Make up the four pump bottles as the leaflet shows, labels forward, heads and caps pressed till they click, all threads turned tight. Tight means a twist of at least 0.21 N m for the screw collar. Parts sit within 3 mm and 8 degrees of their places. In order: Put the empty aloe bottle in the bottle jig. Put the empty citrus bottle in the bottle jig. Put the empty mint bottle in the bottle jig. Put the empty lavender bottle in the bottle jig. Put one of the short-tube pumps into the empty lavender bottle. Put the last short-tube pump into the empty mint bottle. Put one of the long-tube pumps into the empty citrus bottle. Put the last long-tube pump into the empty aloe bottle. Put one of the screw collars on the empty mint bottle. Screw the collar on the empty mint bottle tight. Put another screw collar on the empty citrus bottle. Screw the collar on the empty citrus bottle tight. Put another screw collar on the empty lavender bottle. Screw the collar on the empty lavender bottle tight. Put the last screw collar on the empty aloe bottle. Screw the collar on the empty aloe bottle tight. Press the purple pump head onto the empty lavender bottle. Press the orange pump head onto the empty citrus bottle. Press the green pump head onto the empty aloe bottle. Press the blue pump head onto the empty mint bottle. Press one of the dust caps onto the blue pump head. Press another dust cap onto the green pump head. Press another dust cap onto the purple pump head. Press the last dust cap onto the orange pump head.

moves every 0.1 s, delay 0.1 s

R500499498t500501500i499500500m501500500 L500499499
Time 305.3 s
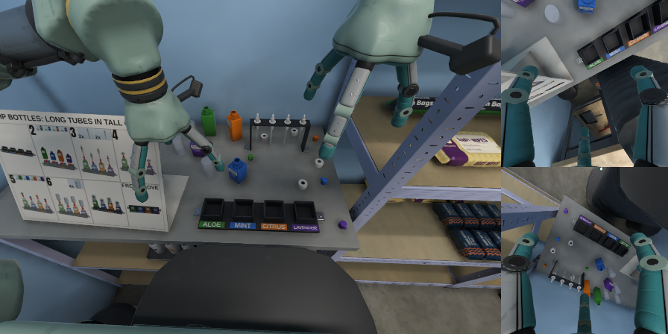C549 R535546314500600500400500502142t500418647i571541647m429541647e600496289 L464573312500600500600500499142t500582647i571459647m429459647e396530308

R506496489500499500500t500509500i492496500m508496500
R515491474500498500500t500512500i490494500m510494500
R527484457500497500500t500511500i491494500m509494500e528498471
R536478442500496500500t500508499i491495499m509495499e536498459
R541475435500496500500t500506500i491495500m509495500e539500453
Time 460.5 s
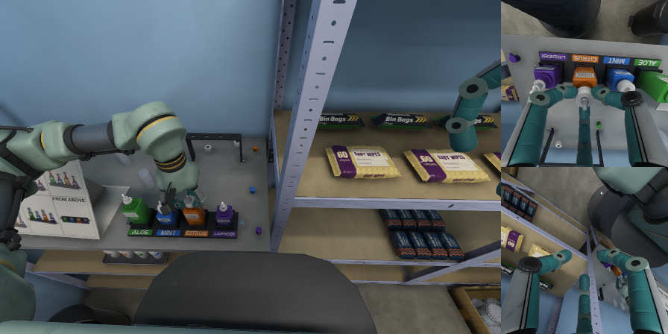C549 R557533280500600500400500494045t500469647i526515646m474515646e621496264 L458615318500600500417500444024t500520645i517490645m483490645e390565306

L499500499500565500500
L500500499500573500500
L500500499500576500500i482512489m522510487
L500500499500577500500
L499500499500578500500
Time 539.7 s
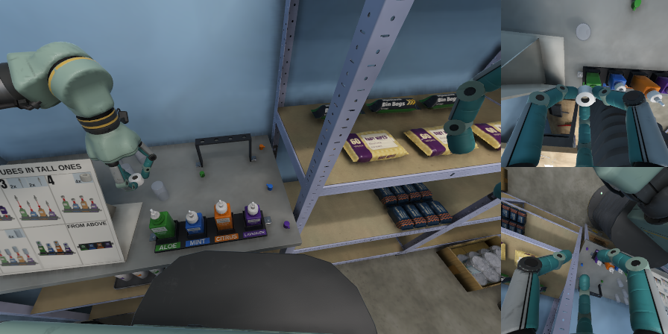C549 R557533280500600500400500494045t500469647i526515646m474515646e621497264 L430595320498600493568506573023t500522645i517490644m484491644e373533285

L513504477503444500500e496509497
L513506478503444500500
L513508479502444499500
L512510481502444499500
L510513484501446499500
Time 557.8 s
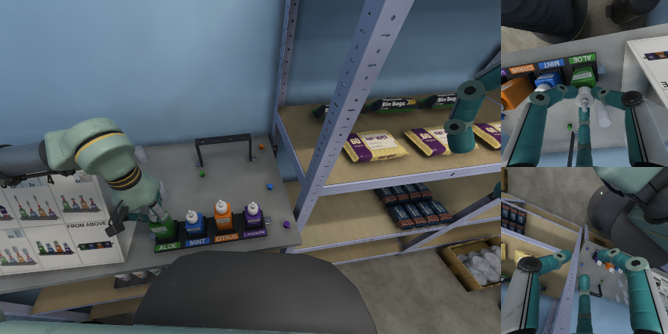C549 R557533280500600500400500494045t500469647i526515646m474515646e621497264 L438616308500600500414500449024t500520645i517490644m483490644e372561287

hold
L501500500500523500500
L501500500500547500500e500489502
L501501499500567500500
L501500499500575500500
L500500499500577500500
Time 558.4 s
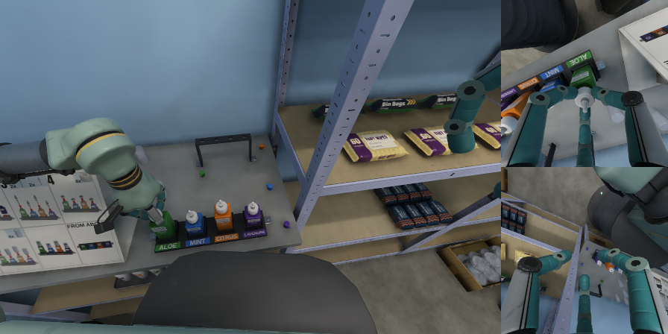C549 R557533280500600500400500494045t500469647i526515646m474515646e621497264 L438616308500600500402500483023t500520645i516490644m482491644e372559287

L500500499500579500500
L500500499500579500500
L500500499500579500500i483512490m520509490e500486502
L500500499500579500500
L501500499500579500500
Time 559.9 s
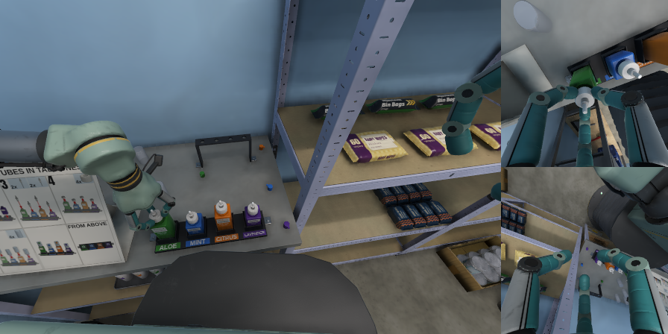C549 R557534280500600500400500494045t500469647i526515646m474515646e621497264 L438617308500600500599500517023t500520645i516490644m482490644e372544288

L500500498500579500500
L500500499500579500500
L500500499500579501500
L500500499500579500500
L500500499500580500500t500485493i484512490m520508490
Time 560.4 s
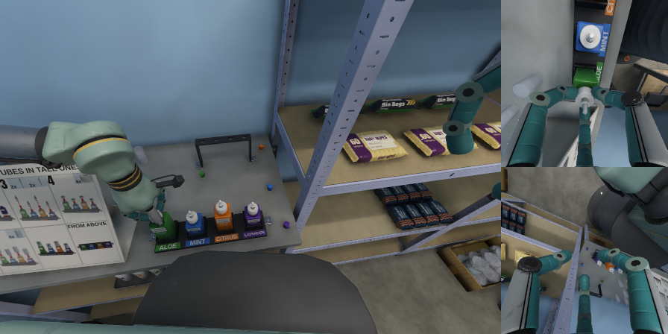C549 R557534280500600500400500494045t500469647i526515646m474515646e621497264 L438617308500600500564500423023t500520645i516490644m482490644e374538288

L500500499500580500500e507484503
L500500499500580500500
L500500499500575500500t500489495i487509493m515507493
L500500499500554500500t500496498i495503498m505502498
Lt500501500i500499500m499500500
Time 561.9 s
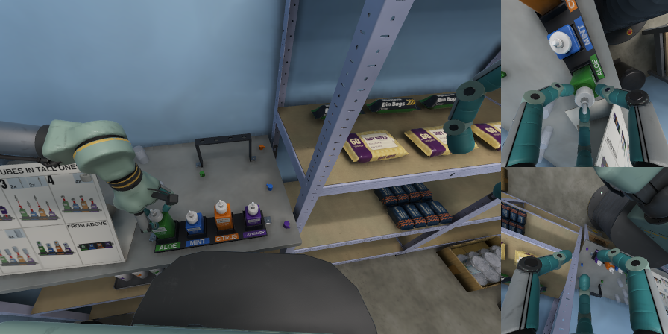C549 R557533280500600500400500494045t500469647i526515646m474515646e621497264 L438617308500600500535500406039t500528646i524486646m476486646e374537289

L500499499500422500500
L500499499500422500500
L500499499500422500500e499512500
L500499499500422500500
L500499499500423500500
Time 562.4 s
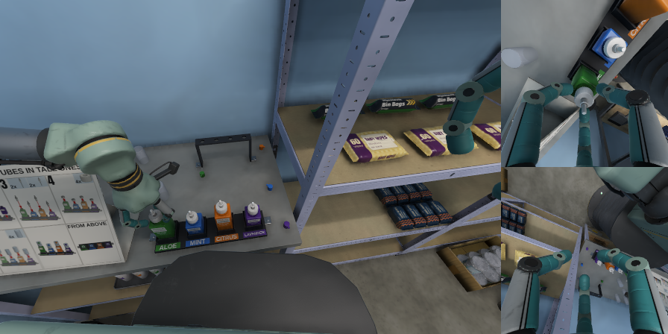C549 R557533280500600500400500494045t500469647i526515646m474515646e621497264 L438617308500600500599500483041t500529647i525486646m475486646e373542288

L500498499501423500500
L500499499500423500500
L500499499500422500500
L500499499500422500500e501512501
L500499500500422500500
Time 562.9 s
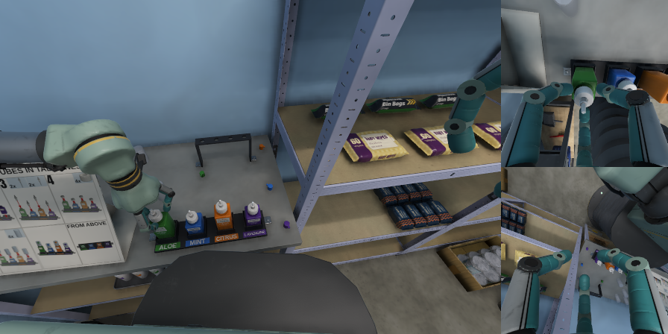C549 R557533280500600500400500494045t500469647i526515646m474515646e621497264 L438617308500600500565500576041t500529647i525486646m475486646e372547288

L500499499500422500500
L500499499500422500500t500496500i497502500m503502500
L500499499500422500500
L500499499500425500500t500499500i499500500m501500500e500511500
L500499499500440500500t500494498i493504498m507504498
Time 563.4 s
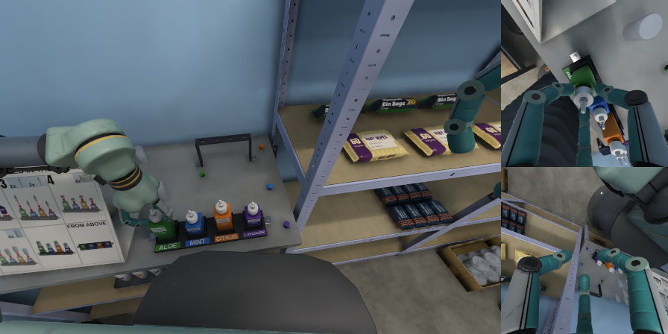C549 R557533280500600500400500494045t500469647i526515646m474515646e621497264 L438617308500600500468500595037t500526647i523487646m477487646e371552287

L500499499500458500500t500496500i497501500m502501500
L501499499500476500500t500495500i497502500m503502500
Li498501501m502501501
Lt500501500i500500501m500500501
Lt500495498i493504497m506504498
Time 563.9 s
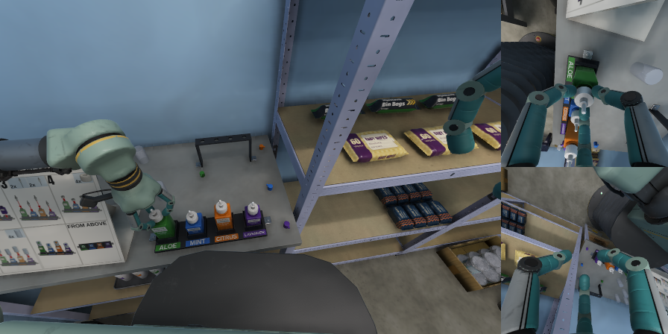C549 R557533280500600500400500494045t500469647i526515646m474515646e621497264 L438617308500600500422500562028t500521646i519489646m481489646e371555287

L500499499t500491496i488507494m511506495
Lt500492497i491505495m508505496
Lt500492497i490506495m509505495
Lt500491496i488507494m511506494
Lt500490496i487507494m512507494
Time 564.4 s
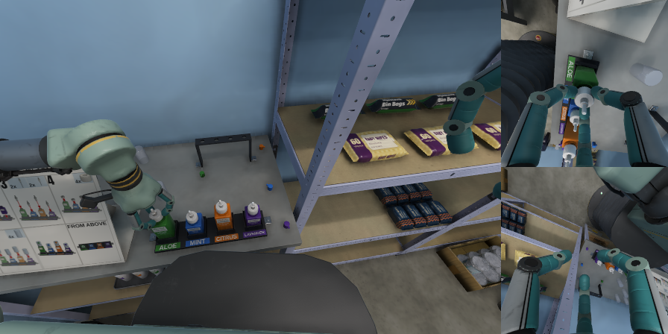C549 R557533280500600500400500494045t500469647i526515646m474515646e621497264 L438617308500600500421500561024t500520646i518490646m482490646e371555287

Li487507493
Lt500489495i486508493m513507493
hold
L500498499500504500500t500489495m514508493
L500499499500523500500i485509492
L500500499500546500500t500488495m515509492
L501501498500564500500t500488494i484509491
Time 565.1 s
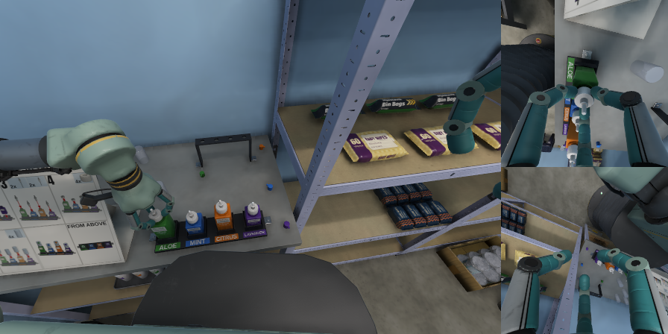C549 R557533280500600500400500494045t500469647i526515646m474515646e621497264 L438617308500600500428500570024t500519646i517490646m482490645e371555287

L501501498500573500500t500487494i484510491m516508491
L501500499501577500500i483511491m517509491e502486502
L500499499501578500500t500485493i482512489m519510489
L500499499500578500500i481512489
L500499499500578500500
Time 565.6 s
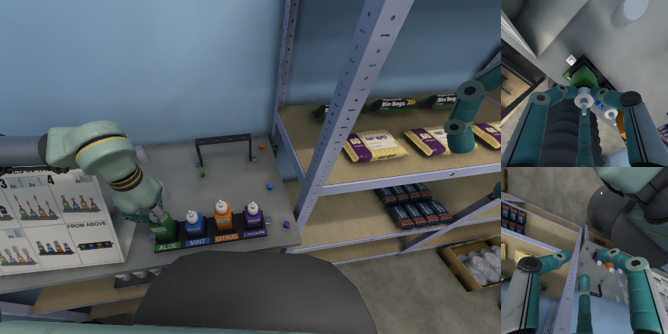C549 R557533280500600500400500494045t500469647i526515646m474515646e621497264 L438617308500600500517500599023t500519645i517490645m483490645e372550287

L500499499500578500500
L500499499500578500500e502485502
L501499499500578500500
L501499499500576500500
L500499499500565500500
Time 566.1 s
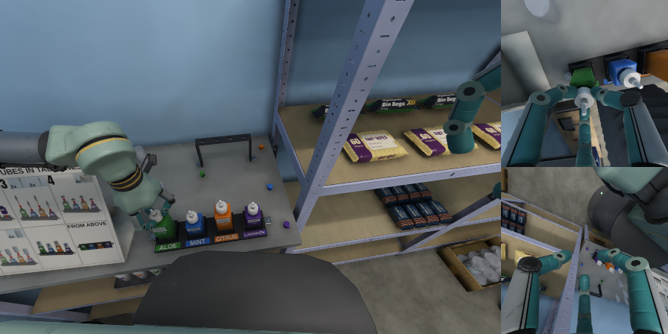C549 R557533280500600500400500494045t500469647i526515646m474515646e621497264 L438618308500600500593500536023t500519645i517490645m483490645e372545288

L500499499500552500500
L500499499501540500500
L500499499501535500500
L500499499501532500500
L500499499500532500500
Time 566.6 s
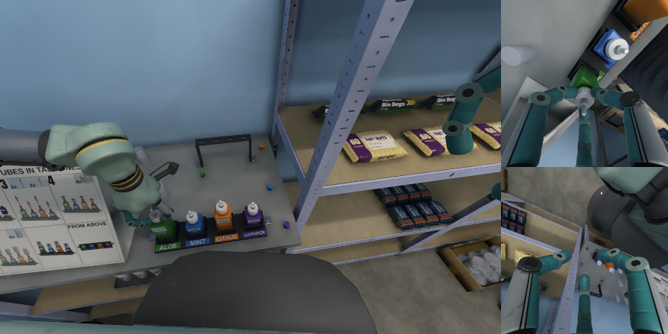C549 R557534280500600500400500494045t500469647i526515646m474515646e621497264 L438618308500600500596500472023t500519645i517490645m483490645e373542288

L500499499500532500500e502491501
L500499499500532500500
L500499499500531500500i482512490m519509490
L500499499500531500500
L500499499500531500500
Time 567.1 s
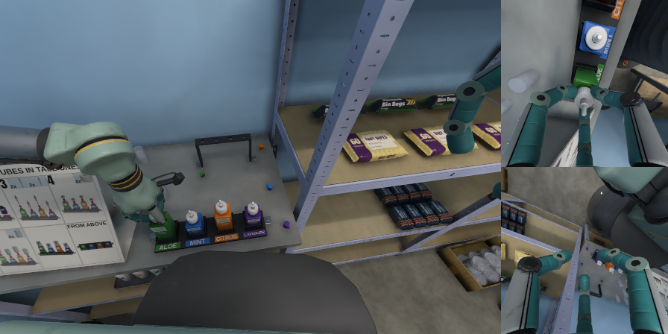C549 R557533280500600500400500494045t500469647i526515646m474515646e621497264 L438618308500600500576500435023t500519645i517490646m483490645e374539288

L500499499500532500500
L501499499500532500500
L501499499500532500500
L500499499500531500500
L500499499501531500500
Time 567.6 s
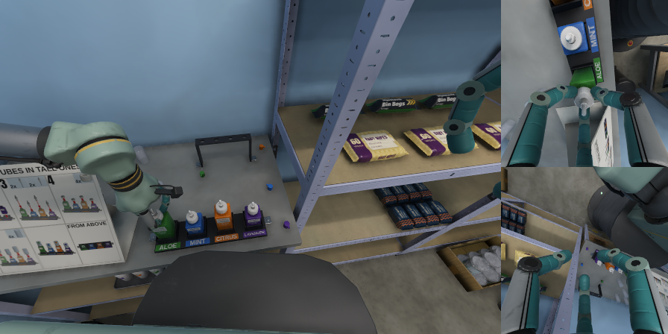C549 R557533280500600500400500494045t500469647i526515646m474515646e621497264 L438618308500600500542500409023t500519645i517490646m483490645e374537289

L500499499501531500500
L501499499501532500500
L500499499500532500500i484513490m519507490
L500499499500532501500e504491503
L500499500500532500500t500486493i487514491m521504490
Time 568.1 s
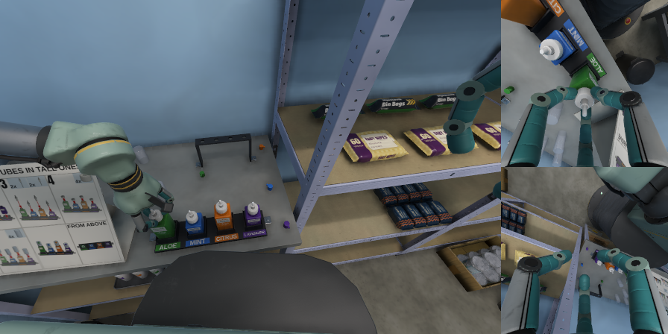C549 R557533280500600500400500494045t500469647i526515646m474515646e621497264 L438618308500600500502500400023t500519645i515488645m481492645e375535289

L500499500500531500500
L500499500500526500500i489516491m522502490
L500499499500500500500
Li490519491m524501490
Li489520490m522499491
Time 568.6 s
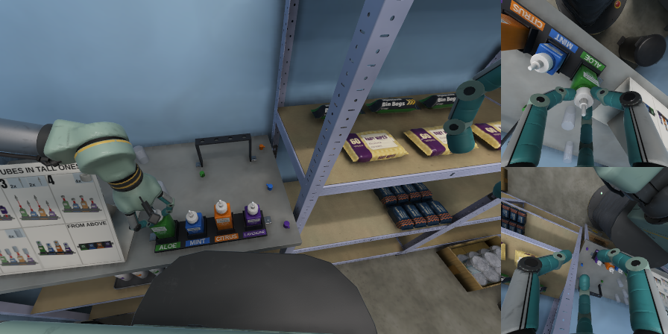C549 R557533280500600500400500494045t500469647i526515646m474515646e621497264 L438618308500600500475500403023t500519645i515486645m481493645e376533289

hold
hold
L501499499500501500500t499485493i485521489m521500491
L501499499500505500500t499484492i484522487m522501490
L501499499500509500500
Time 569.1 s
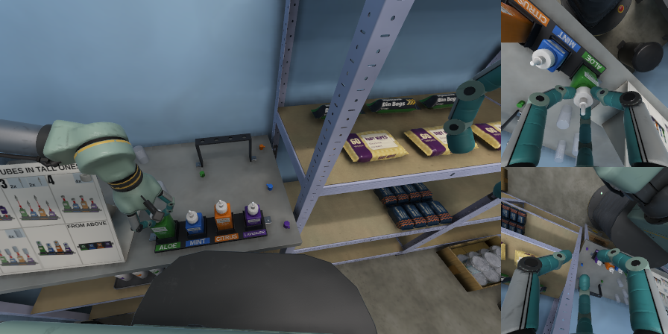C549 R557533280500600500400500494045t500469647i526515646m474515646e621497264 L438618308500600500481500402023t500519645i517487646m483492645e375534289

L501499499500513500500
L501499499500514500500t499484492i485523488m523499490
L501498499500511500500
Lt499484492i486524488m523497491
hold
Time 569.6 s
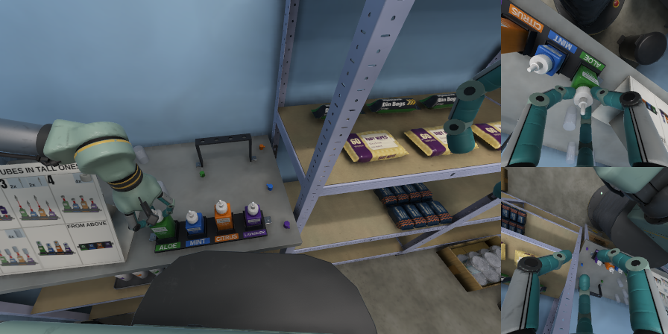C549 R557533280500600500400500494045t500469647i526515646m474515646e621497264 L438618308500600500468500405023t500519645i517486646m483493644e376533289

Lt499485492i487525487m523495491
hold
Lt499485493i488525488m521495491
Lt499489495i488517491m515500494
Lt500496499i496506498m505499499
L501497498t500501500i501500500m500499500
Lt500502500i502500500m499498500
L501496499t500503500i504500500m498497500
L500495499500498500500t500504500i504499500m497497500
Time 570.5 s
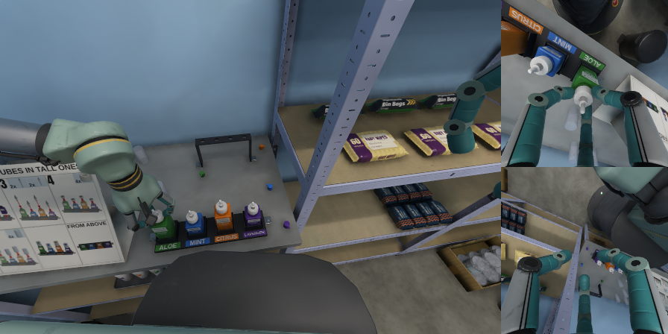C549 R557533280500600500400500494045t500469647i526515646m474515646e621497264 L438617308500600500467500406027t500521646i518484646m481493645e376533289

L500493499500493500500t500511500i511497500m490493501
L500486499500481500500i509498500m491493501
L500479499501470500500t500508500m493494501
L500471499500459500500
L502465499500456500500t500497500i497503500m504501500
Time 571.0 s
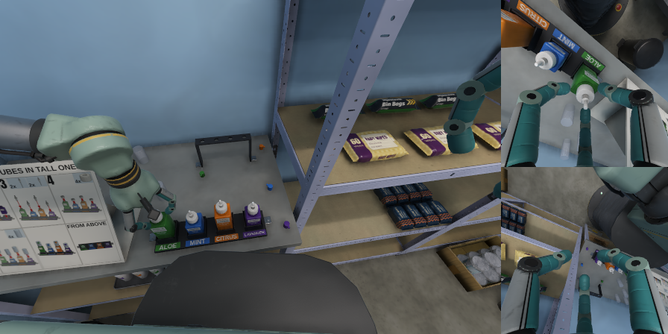C549 R557533280500600500400500494045t500469647i526515646m474515646e621497264 L438614308500600500481500402048t500532646i528483646m472485646e375532288

L512458500500469500500t500490500i491506500m504501500
L527455501500487500500i492505500e521470513
L547464502500503500500t500496500i496502500m504502500
L564477503500511501500t500498500i498501500
L575492504500514501500m504502500
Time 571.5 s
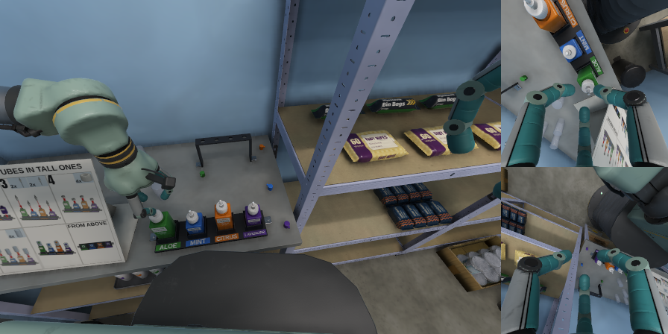C549 R557533280500600500400500494045t500469647i526515646m474515646e621497264 L445599309501600500516500401035t500524646i522488646m476486646e379524290

L580501505500515500500i497502499m502501499
L581507505500515499500t500493498i490506496m509505497
L581510504500515499500t500498500i497502499m503502499
L580514503500515499500t500494498i493504497m508505497
L579517503500514499500t500504501i505497502m497498502
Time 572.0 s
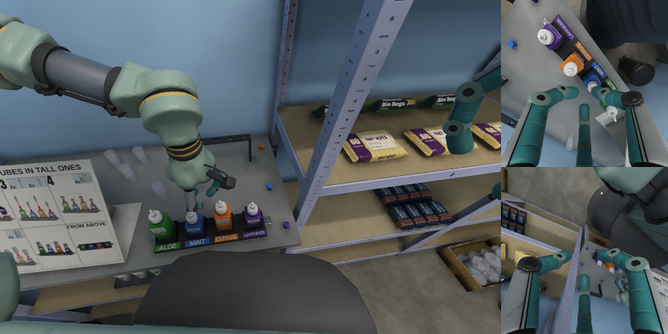C549 R557534280500600500400500494045t500469647i526515646m474515646e621497264 L474599312499600500497500400022t500520645i515491644m483490645e407520311

L578521504500514499500t500504501
L577524504500514499500
L575528504500515499500
L573533504501515499500
L568540504501515499500
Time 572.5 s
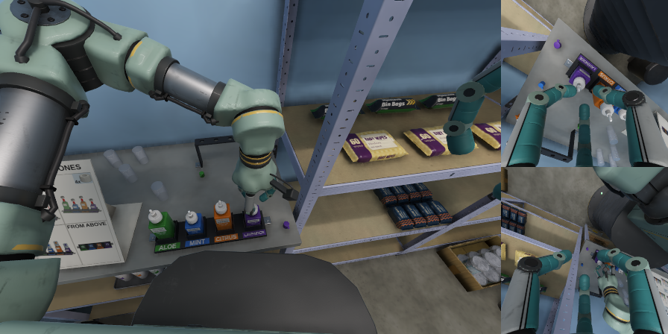C549 R557534280500600500400500494045t500469647i526515646m474515646e620497264 L504608314499600499478499403030t500523646i520489646m480489646e439526322

L560548503501515499500
L544555502501514499500
L527559501501513499500
L512555500501511499500
L503546499500509499500
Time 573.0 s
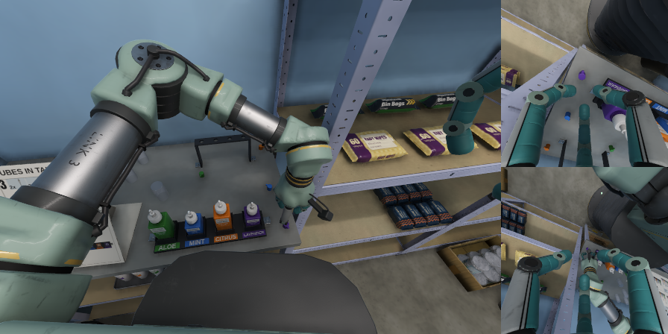C549 R556534280500600500400500494045t500469647i526515646m474515646e620497264 L526626316499600500459500409030t500523646i520488646m480488646e462539324

L500530498
hold
hold
hold
hold
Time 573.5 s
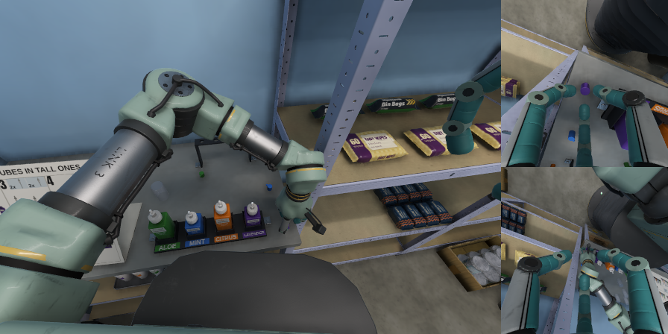C549 R556534280500600500400500494045t500469647i526515646m474515646e620496264 L527639316500600500452500412030t500523646i520488646m480488646e465548324

hold
hold
hold
L498499500
L497499500
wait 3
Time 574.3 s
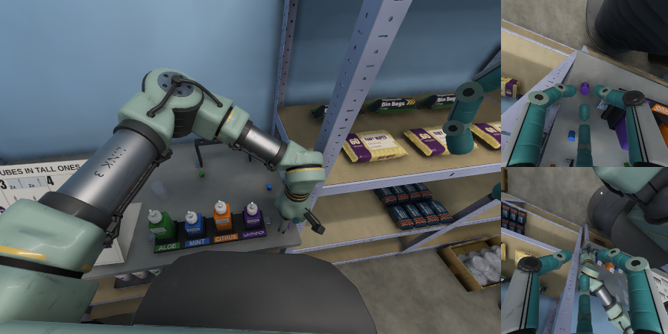C549 R556534280500600500400500494045t500469647i526515646m474515646e620497264 L527639316500600500452500412030t500523646i520488646m480488646e464548325

hold
L499506499t500499499i498501499m502501499
L498513499t500493497i491505496m509506496
L498517499t500498500i497502499m503502499
L498516499t500493498i491505496m509506496
L499512499501499500500t500498502i499501502m500500502
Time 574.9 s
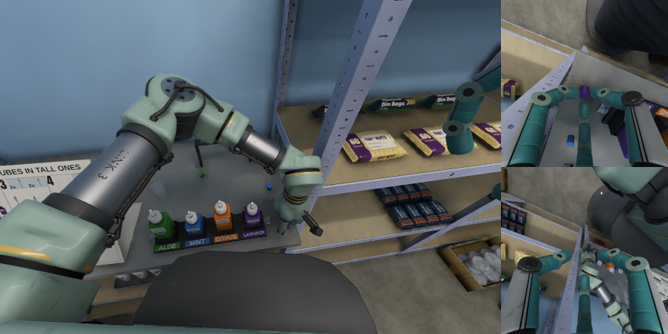C549 R556534280500600500400500494045t500469647i526515646m474515646e620497264 L526643317500600500452500412020t500520645i515491644m485492644e465550325

L499507499t500493502i501500503
Lt500499500i499501500m502501500
L499500499500500500500t500499498i496502498m505502498
L499494499t500494497i490506496m511506496
L499485499500501500500t500492497
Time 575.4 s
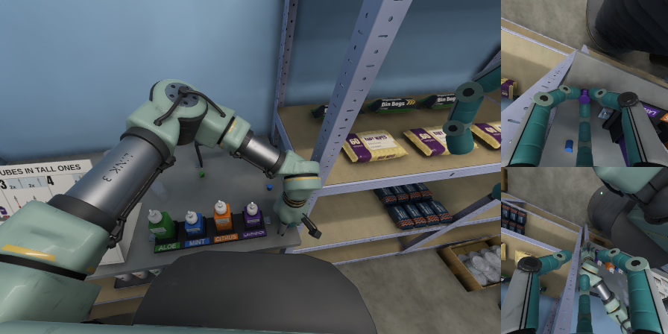C549 R556534280500600500400500494045t500469647i526515646m474515646e620497264 L526645317500600500453500412015t500516645i514493645m487493645e465553325

L498464499500504500500i489505496m510505496
L495445499500507500500t500492496i488506494m511506494
L485432500500510500500t500491496i487506493m512507493
L474429501500511500500i486507492m514507492
L461431502500512500500t500490495m515508491
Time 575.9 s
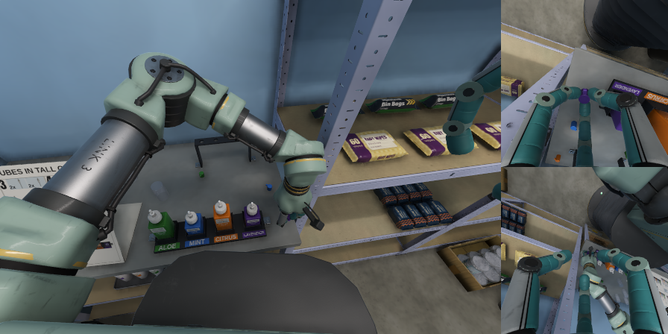C549 R556534280500600500400500494045t500469647i526515646m474515646e620497264 L524629317500600500447500415012t500514645i513493646m488494646e462542324

L452436503500512500500t500489495i485509491
L447445504500511500500t500488494i484509490m516509490
L446456504500511501500i483510490m517509490
L456476503500509501500t500487493i482510488m518510488
L468496501499507501500t500486493i481511488m519511488
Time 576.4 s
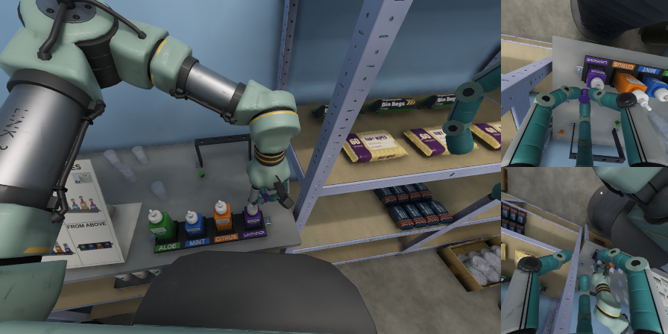C549 R556534280500600500400500494045t500469647i526515646m474515646e620497264 L507607318500600501434501425012t500514645i513494646m488494645e443523322

L481509500t500485492i480511487m520511487
L491514500i479512486m521511486
L496512500500501500500t500484491i478512485m522512485
L498510499
L499507498t500482490i476513483m523513483
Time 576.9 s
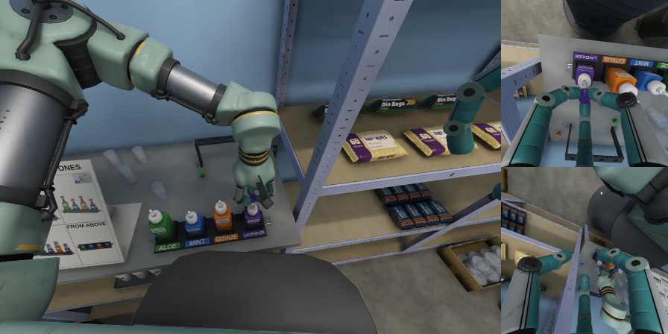C549 R557534280500600500400500494045t500469647i526515646m474515646e620497264 L500610319500600500431500428011t500514645i513494645m488494645e436523321

L499505498i475514483m524513483
Lt500481490i475514482m525514482
L499501499t500480489i474515481m526514481
Lt500479488i473515480m527515480
L499500499i472516479m528515479
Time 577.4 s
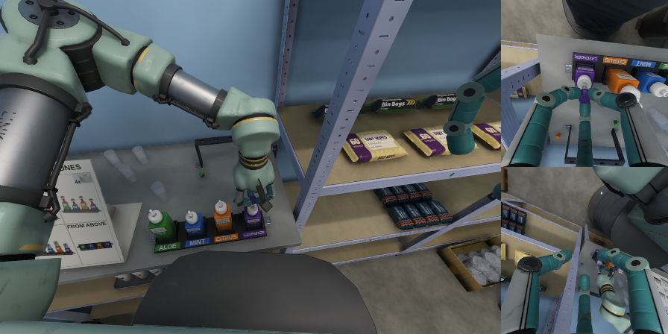C549 R557534280500600500400500494045t500469647i526515646m474515646e620497264 L501612319500600500431500428011t500514645i513494645m488494645e436525322

Lt500478487i472516478m528516478
Lt500478486i471517477m529516477
Lt500477486i470517476m530516476
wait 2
L498501500501502499500
L498503500502503499500
L498507500
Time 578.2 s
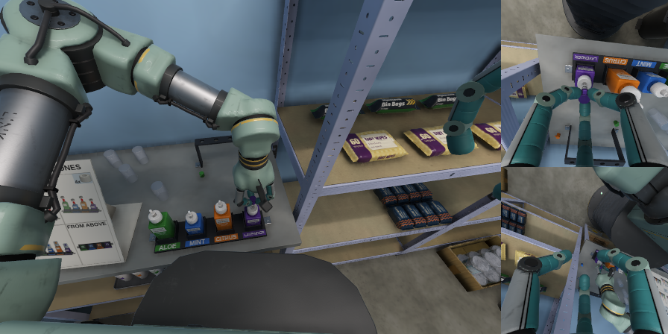C549 R557534280500600500400500494045t500469647i526515646m474515646e620497264 L500613319500600500430500428011t500514645i513494645m489494645e436525322

L499509500
L499510499
L499510499
L499510499
L499510499
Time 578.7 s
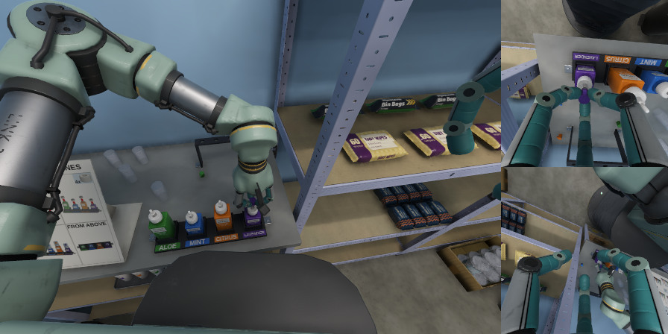C549 R557534280500600500400500494045t500469647i526515646m474515646e620497264 L500615319501600502429502430011t500514645i513494645m489494645e437527322

L499509499
Li469518475m530517475
hold
hold
L499501499t500488494i483510490m517510490
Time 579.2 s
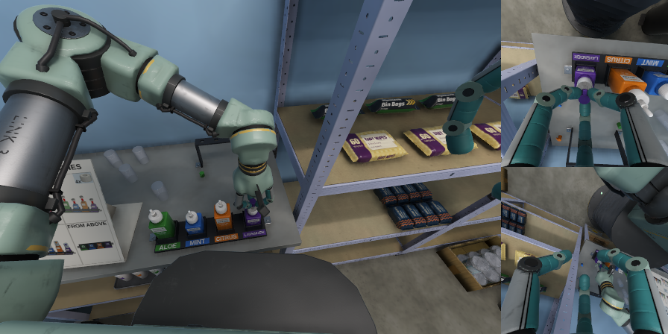C549 R557534280500600500400500494045t500469647i526515646m474515646e621497264 L500617319501600502429502430011t500514645i513494645m489495645e437528323

L499499499t500499500i499500500m501500500
L499498499t500501500i501499500m499499500
L499498499t500502500i502499500m498499500
L499496499t500503499i503498499m497498499
L499493499t500508500i507496500m492495500
